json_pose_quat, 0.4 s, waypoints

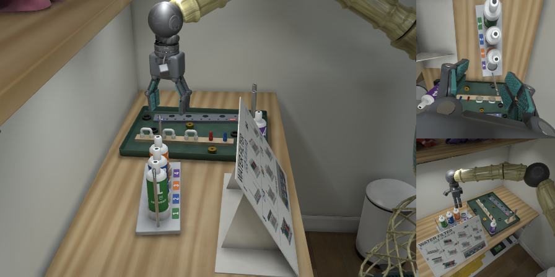R 897 -43 1068, 1 0 -100, 94 -34 1, 76. Base. Camera 814 1047 1557, -2 -88 -48, -100 2 0
{"arm": {"position": [0.897, -0.043, 1.068], "rotation": [0.003, 0.819, 0.574, 0.005], "gripper": 0.076}, "base": [0.000, 0.000, 0.000]}

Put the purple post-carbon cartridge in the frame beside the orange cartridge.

{"arm": {"position": [0.777, -0.114, 1.100], "rotation": [0.002, 0.819, 0.574, 0.002]}}
